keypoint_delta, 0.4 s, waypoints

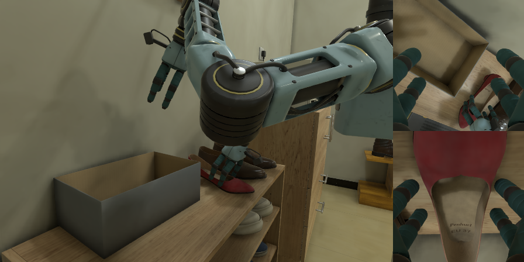R 93 277 752, -33 92 23, -57 0 -82, 77, tips 19 -48 132, 19 45 132, -19 45 132, -19 -45 132. L -87 10 608, -41 87 25, 4 -26 96, 77, tips 19 47 131, 19 -46 131, -19 -46 131, -19 46 131. Camera 934, 0 17 99, 100 -2 0

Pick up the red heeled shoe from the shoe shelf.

R498508502504500507494500492t500498499i500506499m500506499r500494499 L500500500500499504500501496t500500500i500500500m500500500r500500500
